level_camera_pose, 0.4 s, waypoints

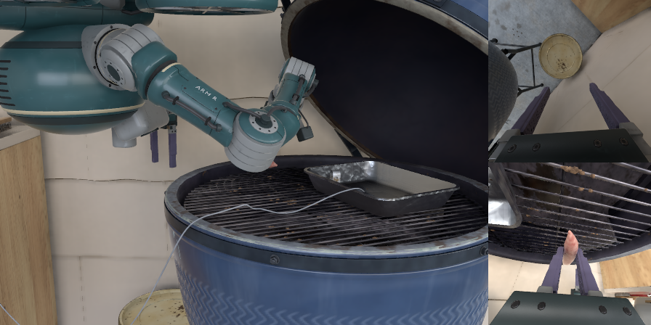R 37 237 1080, -27 82 51, -89 0 -47, 24. L -231 316 1413, 0 100 0, -67 0 74, 80. Camera 1142, 0 22 98, 100 0 0
R509559520473582551411500453024 L442579603500600500433500574080

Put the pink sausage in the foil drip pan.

R515559519478581554409501460022
